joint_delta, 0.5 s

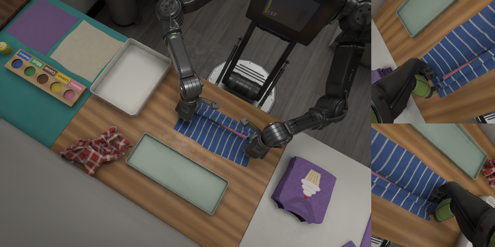R joints 78 31 -84 79 -103 83 -129, 514 -134 856, -53 4 -85, 85 -1 -53, 25, tips 15 27 124, 21 67 125, 4 67 125, -12 67 122, -27 69 109. L joints 55 21 -44 79 48 -105 39, 514 136 855, -53 -4 -84, -85 0 53, 24, tips 15 -27 124, 21 -66 125, 4 -67 125, -12 -67 122, -28 -69 109. Torso joints 393. Base. Camera 849 -14 1820, -26 -12 -96, -50 86 3

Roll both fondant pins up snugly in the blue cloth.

R541579515599431461522499t500500500i500500500m500500500r500500500l500500500 L485526487656419535573500t500500500i500500500m500499500r500499500l500500500 B500500500
